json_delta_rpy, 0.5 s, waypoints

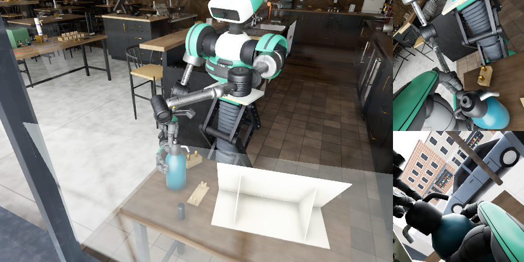R 520 78 125, 10 99 0, 99 -10 0, 86, tips 14 -9 124, 21 92 126, 4 93 126, -13 92 122, -28 91 109. L 522 71 237, 0 0 -100, 83 56 0, 59, tips 18 -10 124, 23 -84 125, 5 -84 125, -10 -41 59, -22 -40 53. Base. Camera 1124 704 802, -66 -55 -52, -65 76 2

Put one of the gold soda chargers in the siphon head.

{"right": {"position": {"x": 0.1, "y": 0.2, "z": 0.7}, "rotation": {"roll": 0.1, "pitch": 0.3, "yaw": 0.0}, "grip": 0.75, "thumb": {"thumb_x": 4.1, "thumb_y": 9.3, "thumb_z": 3.0}, "index": {"index_x": -1.0, "index_y": -8.0, "index_z": 0.0}, "middle": {"middle_x": 0.0, "middle_y": -3.5, "middle_z": -0.1}, "ring": {"ring_x": -0.1, "ring_y": -4.7, "ring_z": -0.1}, "little": {"little_x": -1.4, "little_y": 2.0, "little_z": -1.1}}, "left": {"position": {"x": -20.6, "y": -3.1, "z": 69.6}, "rotation": {"roll": 0.0, "pitch": 0.0, "yaw": 5.2}, "grip": 0.33, "thumb": {"thumb_x": -2.9, "thumb_y": -14.8, "thumb_z": 0.1}, "index": {"index_x": 0.1, "index_y": 14.7, "index_z": 0.0}, "middle": {"middle_x": 0.9, "middle_y": 14.7, "middle_z": 0.1}, "ring": {"ring_x": 0.0, "ring_y": 1.0, "ring_z": 7.0}, "little": {"little_x": 1.0, "little_y": 1.0, "little_z": 7.0}}, "base": {"forward": 0.1, "left": 0.1, "turn_left": 0.0}}
